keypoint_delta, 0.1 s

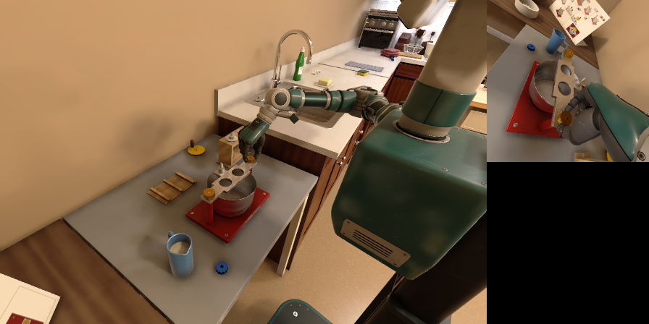R 60 474 694, -1 100 0, -78 0 -62, 15, tips 16 26 124, 15 67 125, 7 45 69, -10 42 62, -22 41 56. Base. Camera 627, 4 58 81, 100 -7 0

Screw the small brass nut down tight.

R500500500503500503496500497t494499500i505502500m500500499r500500500l501500499 B500500500
